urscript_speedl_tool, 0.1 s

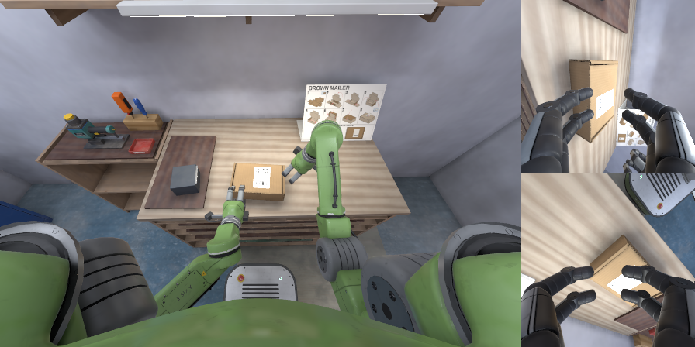R 135 582 384, -17 97 18, -72 0 -69, 35, tips 18 -25 131, 18 25 131, -18 25 131, -18 -25 131. L -84 604 295, 3 50 86, 1 -86 50, 44, tips 19 30 147, 18 -30 147, -18 -30 147, -18 30 147. Base. Head 0 57. Camera 765, 0 84 55, 100 0 0

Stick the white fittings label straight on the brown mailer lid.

speedl(in_tool([0.000, 0.000, 0.000, 0.00, 0.00, 0.00]), a=5) # right
rq_move(185) # right
set_thumb([0.000, 0.000, 0.000]) # right
set_index([0.000, 0.000, 0.000]) # right
set_middle([0.000, 0.000, 0.000]) # right
set_ring([0.000, 0.000, 0.000]) # right
speedl(in_tool([0.011, 0.006, -0.002, 0.00, 0.00, 0.00]), a=5) # left
rq_move(167) # left
set_thumb([0.000, 0.000, 0.000]) # left
set_index([0.000, 0.000, 0.000]) # left
set_middle([0.000, 0.000, 0.000]) # left
set_ring([0.000, 0.000, 0.000]) # left
set_base([0.000, 0.000, 0.00])
set_head([0.00, 0.00])
